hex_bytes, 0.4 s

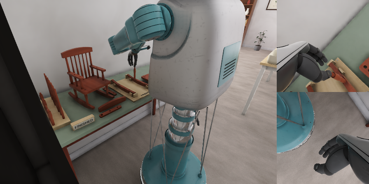R 452 794 891, 50 74 -45, -56 67 49, 30, tips 15 24 124, 21 69 125, 4 69 125. L -42 387 1137, 1 100 0, 59 -1 -81, 25, tips 16 -28 124, 24 -67 125, 7 -68 125. Base. Camera 1260, 0 49 87, 100 0 0

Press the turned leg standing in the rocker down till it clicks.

800800800800800800B058008008008008008008008008007FC7FE7CF800800800ADA7F7813805800800800800800800800800800
